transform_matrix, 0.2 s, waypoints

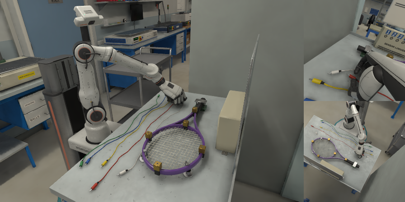R 426 396 -2, -1 30 -95, 100 1 -1, 8, tips 24 46 155, 25 88 157, 9 61 105, -14 57 94, -31 55 84. Base. Camera 870 -755 619, -43 79 -44, 89 46 -5
matrix: -0.012 1.000 -0.009 0.426 0.952 0.014 0.305 0.396 0.305 -0.005 -0.952 -0.002; gripper: 0.008; thumb: 0.024 0.046 0.155; index: 0.025 0.088 0.157; middle: 0.009 0.061 0.105; ring: -0.014 0.057 0.094; little: -0.031 0.055 0.084
base: 0.000 0.000 0.000

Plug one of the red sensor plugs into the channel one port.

matrix: -0.012 1.000 -0.006 0.426 0.952 0.013 0.305 0.396 0.305 -0.003 -0.952 -0.002; thumb: 0.024 0.045 0.155; index: 0.024 0.088 0.156; middle: 0.009 0.062 0.105; little: -0.030 0.055 0.084
base: 0.001 0.000 -0.001
